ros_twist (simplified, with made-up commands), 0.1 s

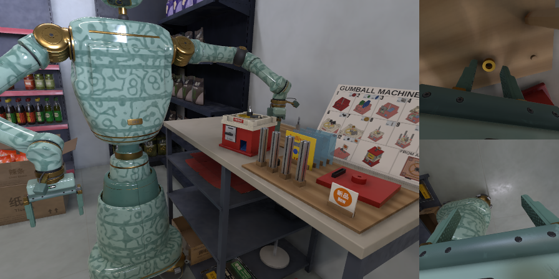R 359 -293 706, 0 0 -100, 0 -100 0, 110. L 347 588 856, 0 0 -100, 83 -56 0, 42. Base. Camera 1113 -237 1143, -82 50 -29, 52 86 3

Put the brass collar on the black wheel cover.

right_twist: {linear: {x: 0.000, y: 0.000, z: 0.000}, angular: {x: 0.00, y: 0.00, z: 0.00}}
right_gripper: {position: 0.110}
left_twist: {linear: {x: 0.003, y: 0.000, z: -0.032}, angular: {x: 0.00, y: 0.00, z: 0.00}}
left_gripper: {position: 0.042}
cmd_vel: {linear: {x: 0.000, y: 0.000}, angular: {z: 0.00}}
